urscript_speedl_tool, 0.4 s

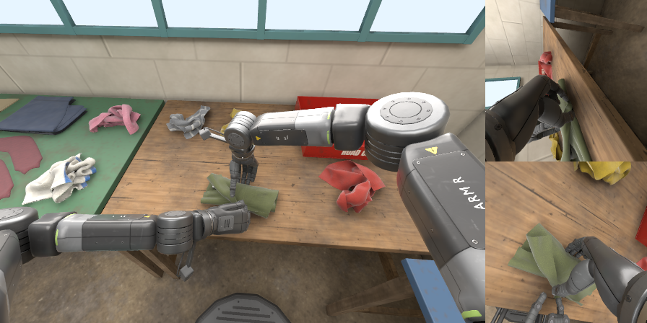R -21 534 364, -13 84 -52, 21 54 82, 83, tips 15 -2 124, 21 95 125, 4 96 125, -13 97 121, -28 97 106. L -19 547 274, 8 73 68, -99 1 10, 14, tips 15 -27 125, 15 -67 126, 6 -44 75, -10 -40 66, -21 -39 59. Base. Head 4 46. Camera 1378, 0 75 66, 100 0 0

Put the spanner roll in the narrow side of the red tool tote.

speedl(in_tool([0.000, 0.000, 0.000, 0.00, 0.00, 0.00]), a=5) # right
rq_move(35) # right
set_thumb([0.000, 0.000, 0.000]) # right
set_index([0.001, 0.002, 0.002]) # right
set_middle([0.000, 0.000, 0.000]) # right
set_ring([0.000, 0.000, 0.000]) # right
set_little([0.000, 0.000, 0.000]) # right
speedl(in_tool([-0.017, 0.086, -0.064, 0.01, 0.23, -0.18]), a=5) # left
rq_move(210) # left
set_thumb([0.000, 0.003, 0.000]) # left
set_index([0.001, -0.005, 0.000]) # left
set_middle([0.000, 0.000, 0.000]) # left
set_ring([0.000, 0.000, 0.000]) # left
set_little([0.000, 0.000, 0.000]) # left
set_base([0.000, 0.000, 0.000])
set_head([0.00, 0.00])
